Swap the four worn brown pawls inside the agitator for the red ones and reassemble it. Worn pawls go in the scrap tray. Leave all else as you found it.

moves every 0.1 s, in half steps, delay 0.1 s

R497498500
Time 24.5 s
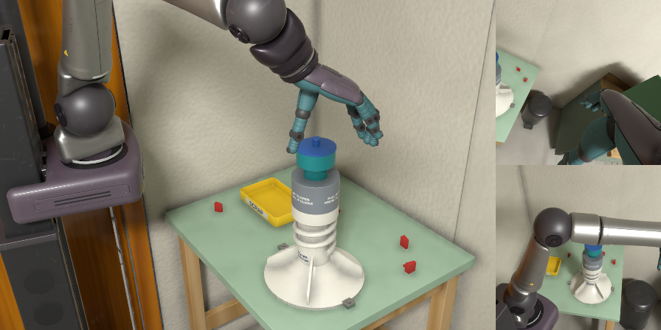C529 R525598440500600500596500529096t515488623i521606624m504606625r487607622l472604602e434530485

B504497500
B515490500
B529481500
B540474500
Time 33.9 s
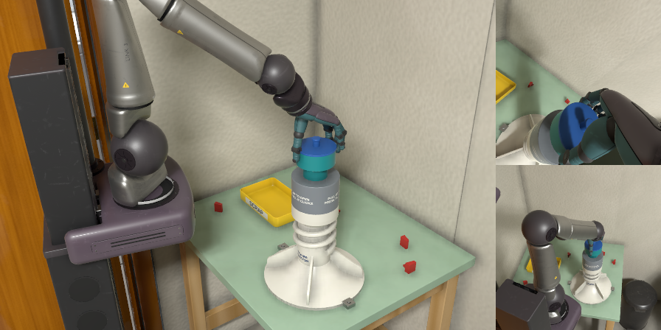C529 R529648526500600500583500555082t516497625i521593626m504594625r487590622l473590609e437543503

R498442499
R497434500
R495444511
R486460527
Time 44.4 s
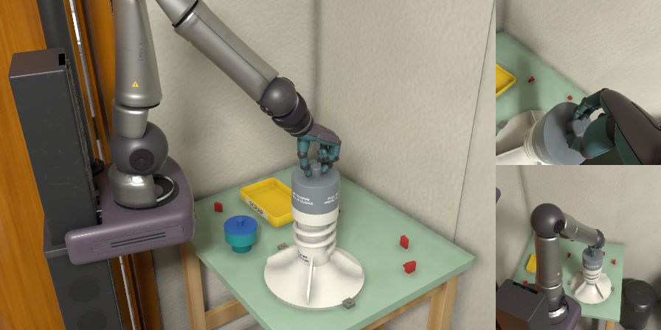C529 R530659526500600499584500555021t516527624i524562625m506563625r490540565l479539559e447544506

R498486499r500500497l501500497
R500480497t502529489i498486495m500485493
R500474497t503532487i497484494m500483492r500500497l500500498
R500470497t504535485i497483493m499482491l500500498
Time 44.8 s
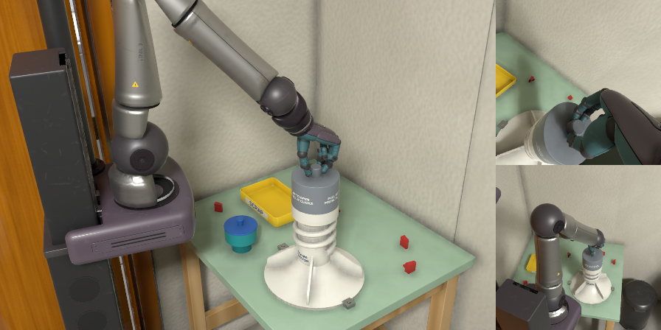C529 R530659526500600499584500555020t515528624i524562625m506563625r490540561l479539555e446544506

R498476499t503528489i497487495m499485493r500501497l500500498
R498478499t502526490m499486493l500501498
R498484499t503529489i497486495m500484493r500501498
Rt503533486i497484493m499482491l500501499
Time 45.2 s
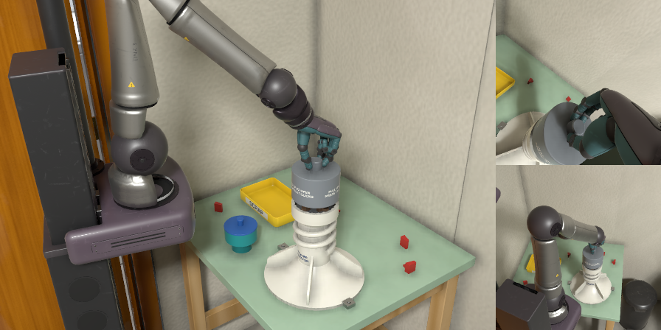C529 R530654525500600499584500555019t515528624i524562625m506563625r490540558l479540553e443544505

Rt504535485i497483493r500501499l500501499
hold
Rr499501499l500501499
R498498499
R498494499t503534486i498484494r499502499
R498478499t503532487i498485494
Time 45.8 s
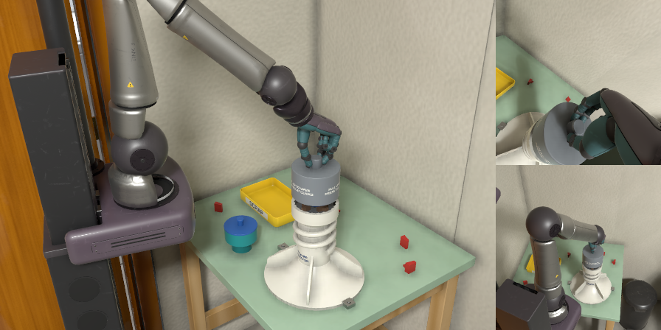C529 R530653525500600499584500555019t515528624i523561625m506563625r490542556l478542551e442544505

R498458499
R498436499t503531488i497486495m499483492
R498426499
R498430503500504500500t503530488i497487495m499484492
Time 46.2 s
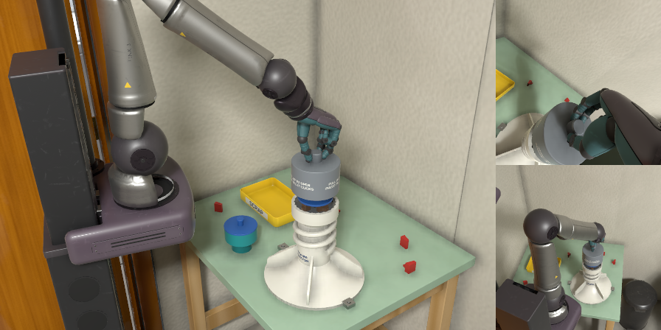C529 R530648526500600499584500555019t515528624i524561625m506563625r489543556l478542551e438544504

R497444515500508500500t503529489
R493462544500516500500
R491478575500522500500
R491494605500524500500
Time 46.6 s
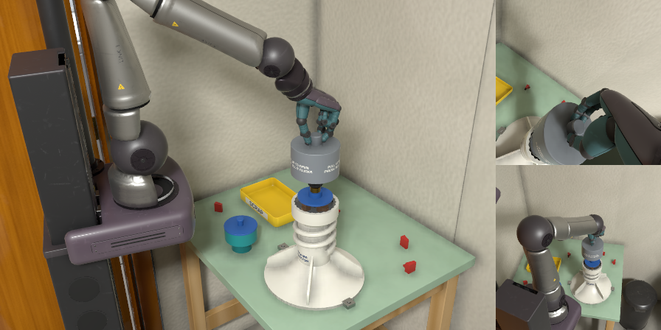C529 R529639529500600499586500551019t515528624i524562625m506563625r489543556l478542551e430544501

R495508620500526500500
R499524628501522498500
R504536631501520498500
R508552636501516498500
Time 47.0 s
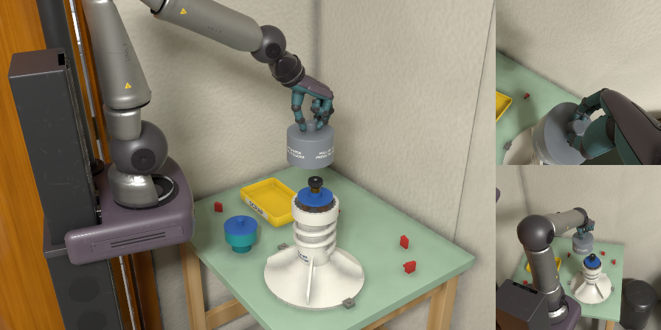C529 R528639545500600498592501540019t515528624i524562625m506563625r489543556l478542551e434544502

R512564641503512500500
R515576644503508500500
R518586643
R520594640501502498500
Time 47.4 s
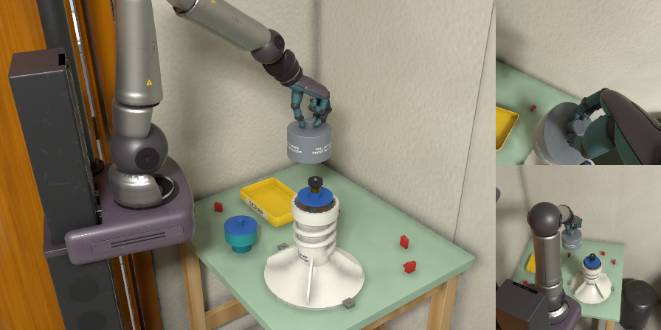C529 R530649566499600499594501534019t515528624i524562625m506563625r489543556l478542551e449545510

R523602635500498497500e582554640
R527606630500496497500
R528610626501494498500
R530614620501492498500
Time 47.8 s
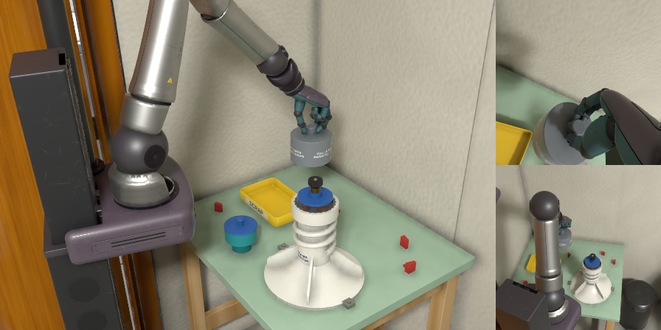C529 R533664588500600498594501534019t515528624i524562625m506563625r489543556l478542551e464552530

R530618615501490498500
R534622611501488498500
R535624606501488498500
R536624600501486498500
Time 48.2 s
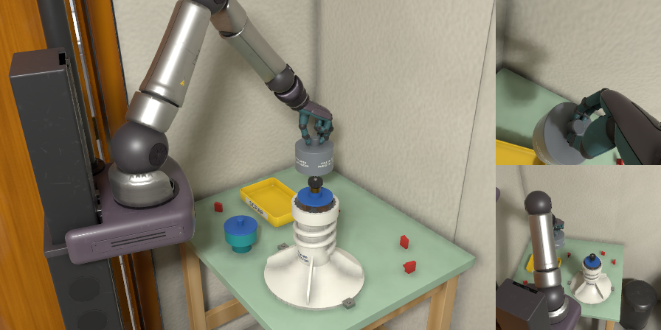C529 R538683608500600498592501539019t515528624i524562625m506563625r489543556l478542551e473566550

R534622593501486498500e549624579
R530612575501488498500e543614563
R525598558501490498500e537602548
R517576534e519578538
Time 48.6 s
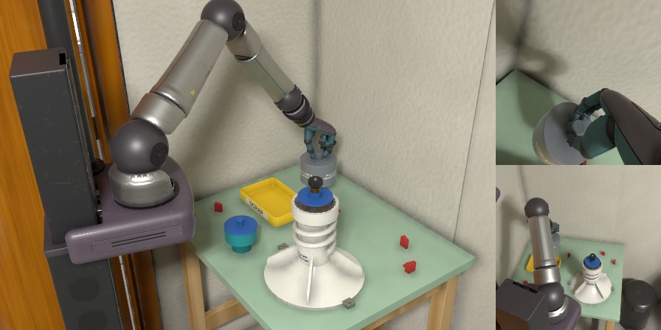C529 R543703623500600498589501546019t515528624i524562625m506563625r489543556l478542551e481585564

R511556515e509558529
R505534504e502534518
R503516500e500518510
Re501510506
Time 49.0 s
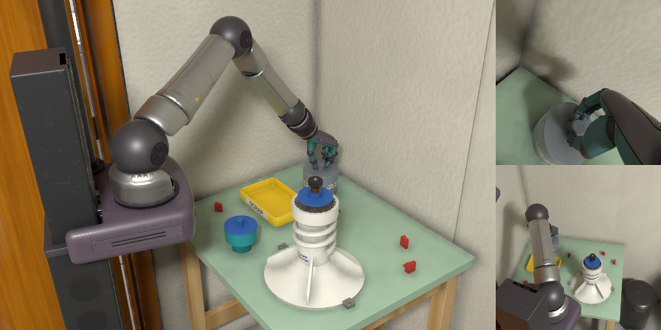C529 R545714628500600498588500548019t515528624i524562625m506563625r489543556l478542551e483595569

R498500499503500500500t502529489
R498498499
hold
hold
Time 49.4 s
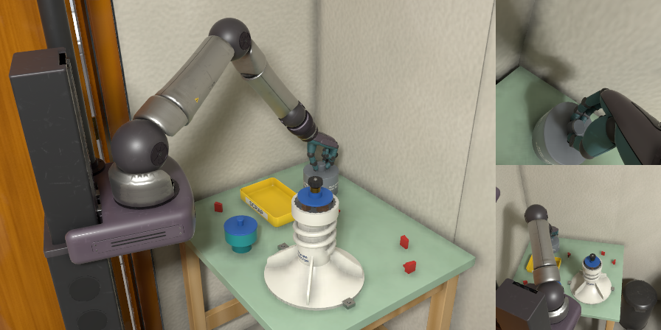C529 R545714628501600499587500548019t515528624i524561625m506563625r489543556l478542551e483596569

Rt501522493i499491497m500488494
Rt500508498i500497499m500496498
R500496497t500499500i500501500m500501500
R500492497t500497500i499503500m500503500
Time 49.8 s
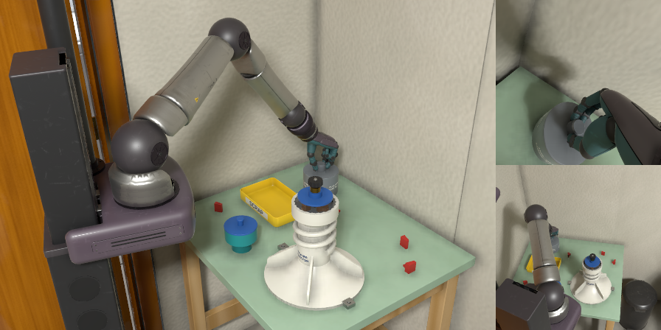C529 R545714628501600499588500548021t515527624i524562625m506563625r489543556l478542551e483596569

R500474497t500495500i499505500m500504500
R499454494t500488500i500515500m500514500r500498504l500498504
R494426484t500490500i500513500r500499503l500499503
R490408466t500494500i500509500m500509500r500498507l501498506
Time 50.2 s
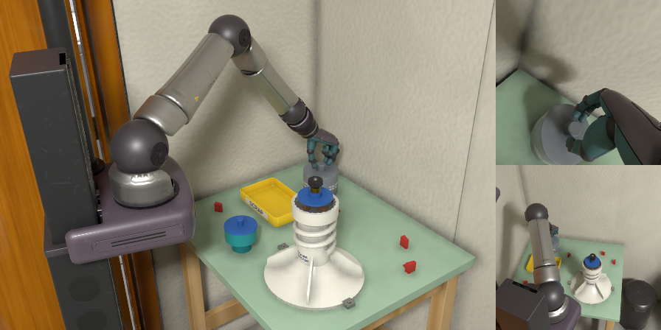C529 R545710628501600499588500548039t515519624i524572625m506573626r490542558l478541553e483594568

R482396436t500499500m500502500r500500504e487402436
R476394404l500500503
R468400376500498500500r500500502l500500502
R464408361503496500500t500501500r500500502
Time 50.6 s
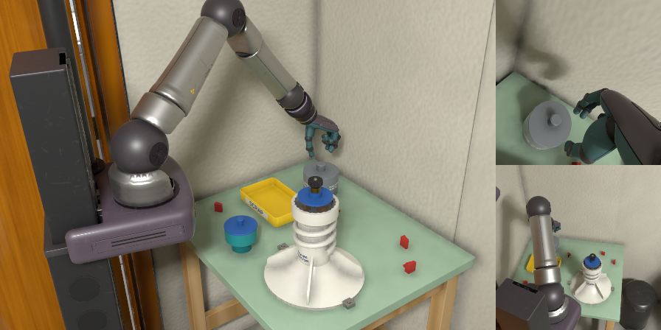C529 R543695618501600500588499548047t515515624i523577625m506578626r490541563l478540557e481580560

R464418351503492500500
R463424345506490499500r500500502l501500501
R466430342507490500500l501500501
R467434341507488500500r500499501
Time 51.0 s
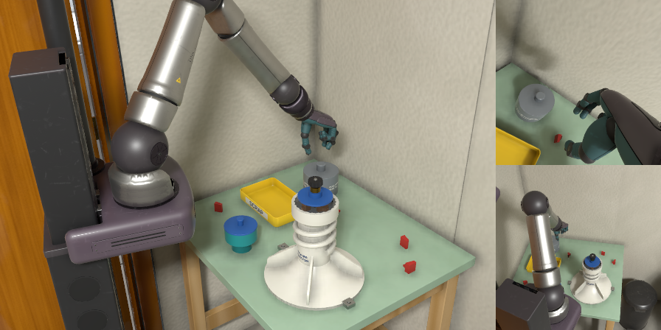C529 R538682596502600502585497552046t515516624i523577625m506578626r490541565l478539559e470564549

R468436339507488500500
R469440337506490502500
R471442339504492501500
R474444338502494501500e455456391
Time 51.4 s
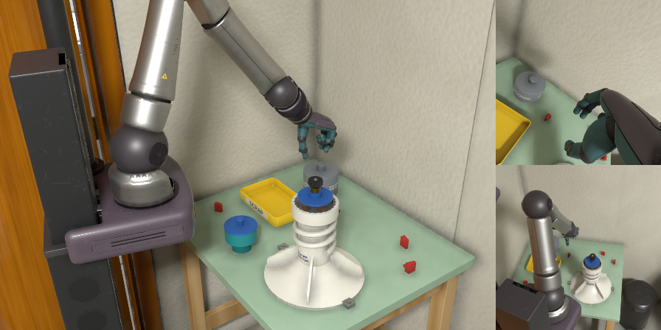C529 R534671571502600506582495557046t515516624i523577625m506578626r490540566l479539559e461553535

R476446338
R479450337496500502500
R483458342492504504500
R489468354489508505500
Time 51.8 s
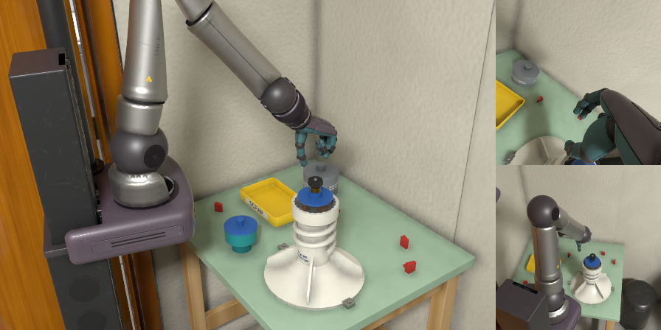C529 R530663546502600506581495558046t515516624i523577625m506578626r490540566l479539559e454546519

R495490380489508505500
R498510410490508503500
R500530446
R501538471
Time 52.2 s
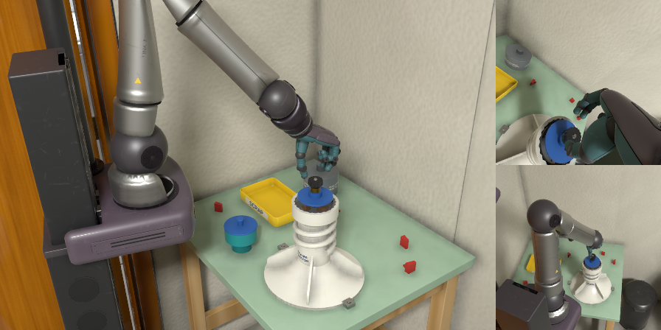C529 R530661528500600501584499555046t515516624i523577625m506578626r490540566l479539559e449545512

R501530488
R501518496
hold
hold
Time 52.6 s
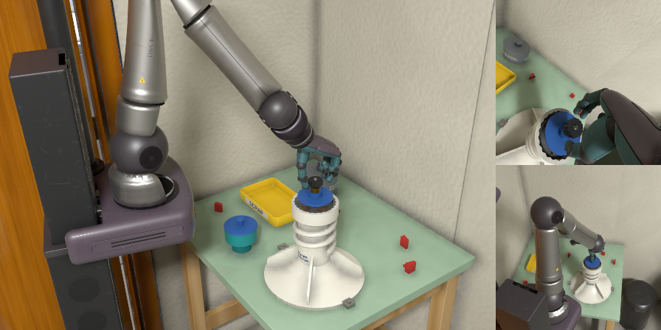C529 R530666525500600500584500554046t515516624i523577625m506578626r490540566l479539559e454546515

hold
hold
R497500500t500505500i500496500m500495499
R497502500m500495499
Ri500496500m500495500
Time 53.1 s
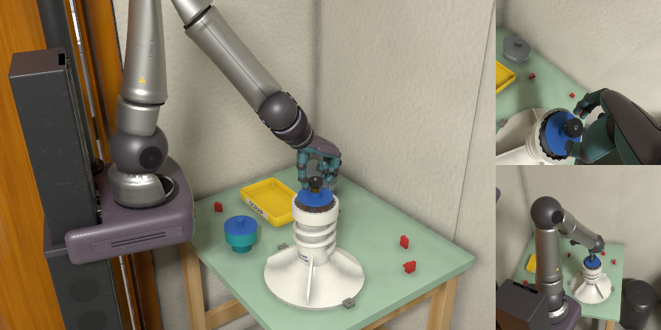C529 R530666525500600500584500554042t515518624i523575625m506575625r490540566l479539559e454546515

R497502500t500504500i500496500m500496500
Ri500496500m500496500
Rt500503500i500496500m500495500
R498500499t500504500i500496500m500496500
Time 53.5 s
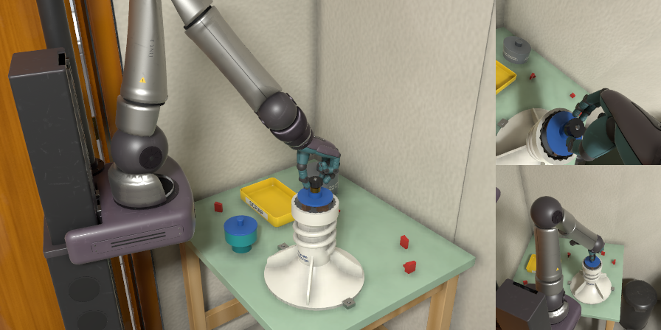C529 R530667526500600500584500554033t515522624i523570625m506570625r490540566l479539559e454546515

Rt500499500i500496500m500496500
Ri500496500m500496500
Ri500496500m500496500
Ri500496500m500501500
R498500496500496500500i500496500
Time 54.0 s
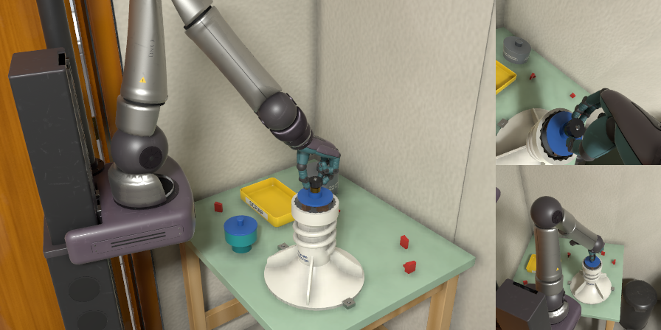C529 R530667526500600500584500554029t514521624i524565625m506565625r490540566l479539559e454546515

R498500496500478500500t501507499i500498499m500496499
R500500497500452500500t502518496i499493498m500490497r500500498l500500498
R498500499500422500500t502525493i498490496m500487495r500500497
R498498499500398500500t501521494m500490496l501500497
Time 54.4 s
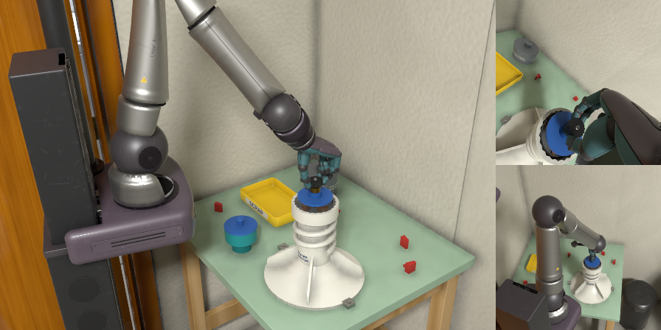C529 R530667526500600499572500570025t516524624i524564625m506564625r490540564l478539558e458547516

R497498500500384500500t501522494i499489497m500490496r500500497
R497498498502378501500r500500497l501501498
R497498498502376501500t501525493i499488497m499489496l501500498
R497498498502382501500t501528491i498487496m499488495r500500497l500500498
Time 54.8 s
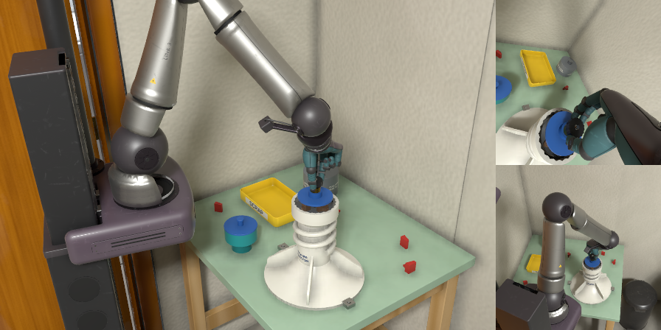C529 R530667526501600499524501597024t516524624i524564625m507563625r490540561l479540555e468550517

R497500498502412501500t501530489i497485495m499486494l500500498
Rr500501497l500500498
Rl500501498
Rr500501498
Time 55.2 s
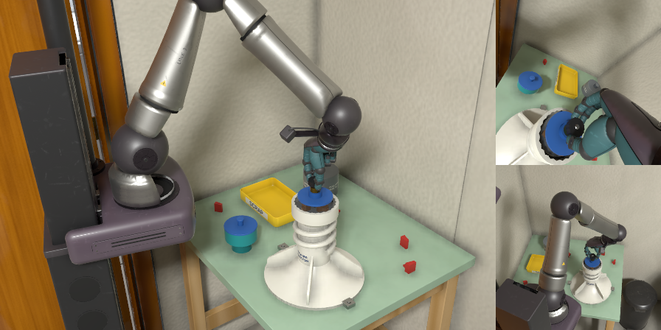C529 R529667526500600500479500598023t516525624i523564625m506563625r490541558l479540553e478555519

R498498499500498500500
hold
Rt501522493i499488496m500490496r500501499l500501499
R498498503t500508499i500496499m500496499r500501500l500501500
R497498508t500499500i500501500m500501500r500500501l500500501
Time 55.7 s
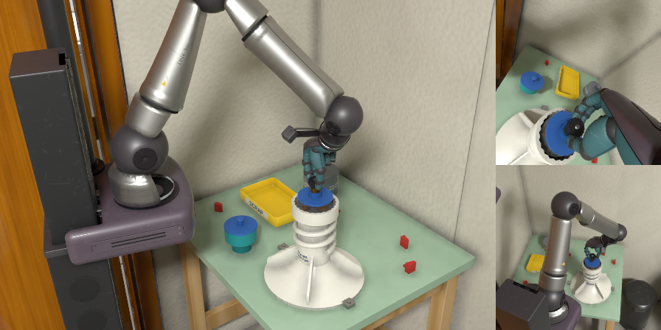C529 R529667526500600500478500597024t515525624i524564625m506563625r490541557l478541552e478555519

R496500512t500497500i499503500m500503500r500499501l500499501
R499500519t500496499i499506500m500506500
R515500533t500492499i500513500m500513500r500500502l500500502
R529498548t499494500i500510500r500500502l500500502
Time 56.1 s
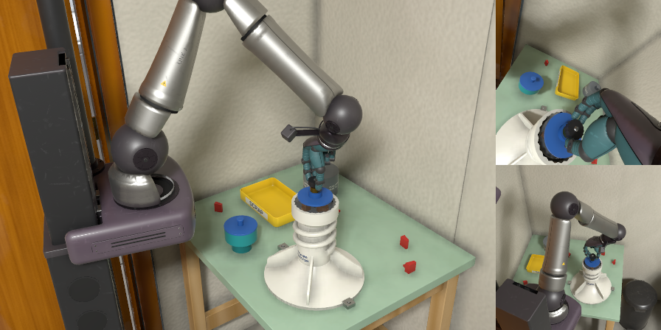C529 R529667527500600500478500597033t516518624i523567625m506566625r490541558l478541552e478555519

R518498560r500499506l501499505
R490498562i500502500
R454498543t500504500r500500504l501499504
R431498514t502506500r500500502
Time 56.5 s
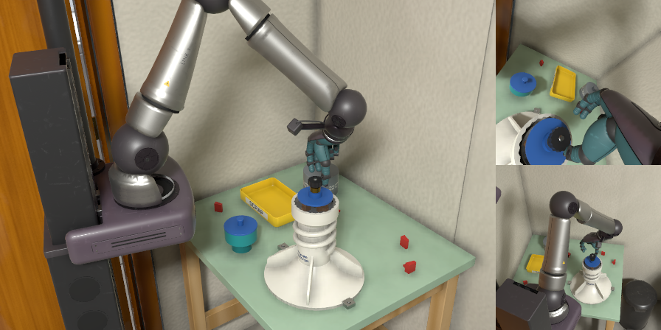C529 R532667535500600500478500597053t513509624i523577625m506577625r490540563l478540557e478556522

R434498475t506507500r500500502l500500502
R454500445t511504501
R499502433t512497501
R540502445t508491502
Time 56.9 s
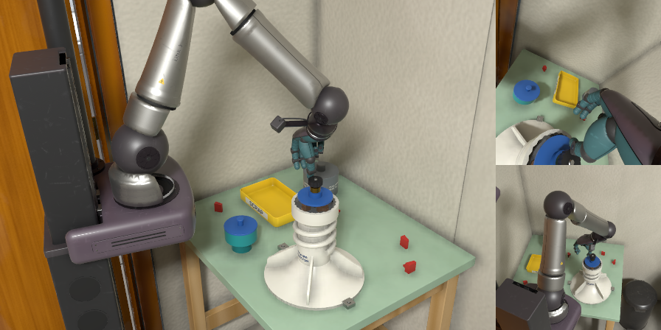C529 R523666536500600500477500597038t512524623i523577625m506577625r490540565l479539559e472553521

R566502481t502490501
R566500518t497490501
R539500548t493492501
R502500563t491501500
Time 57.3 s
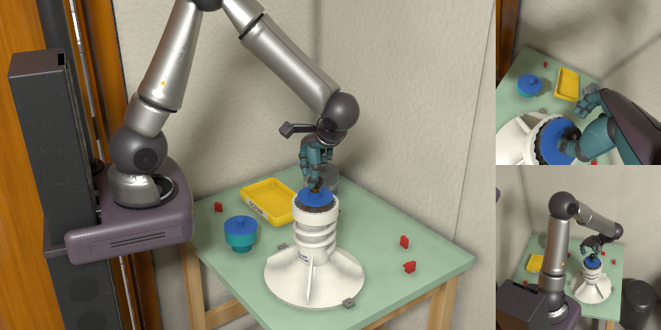C529 R530666530500600500478500598052t528510624i523577625m506577625r490540566l478539560e478555521

R457498546t490509500
R430498519t492515500
R430498477t501517500
R451498448t510514501
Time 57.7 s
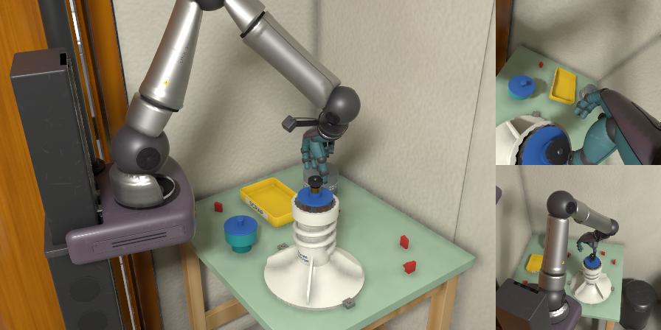C529 R529666537501600500477500597056t503506623i523577625m506577625r490540566l478539560e475554522

R495500435t516505502
R538502444t514494502
R564504480t509487502
R569504513t501480503
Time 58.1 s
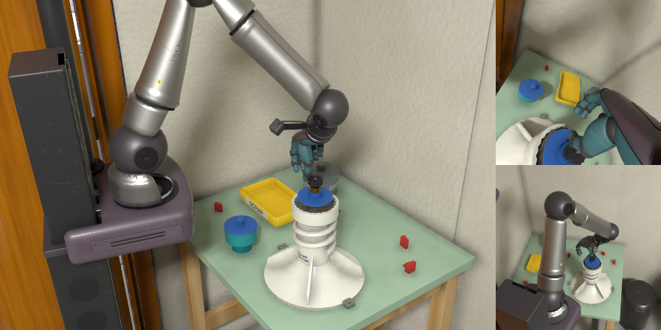C529 R524665531500600500477500597028t520534622i523577625m506577625r490540566l478539560e474553520

R544504542t493474504
R513504551t481472504
R474504533t476470504
R446506503t477471502
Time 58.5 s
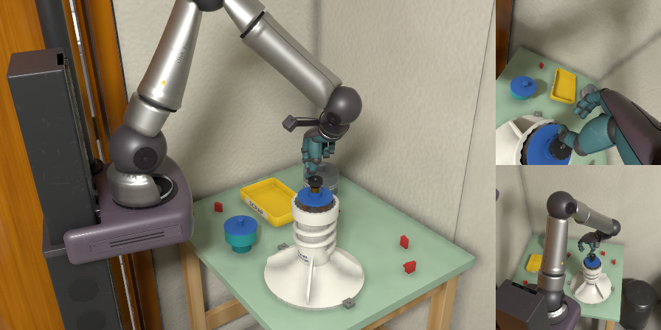C529 R530665536499600500478500598034t535528622i523577625m506577625r490540566l478539560e477555522

R443504466t481475499
R461504438t487478498
R504504429t493478498
R544504438t495475499
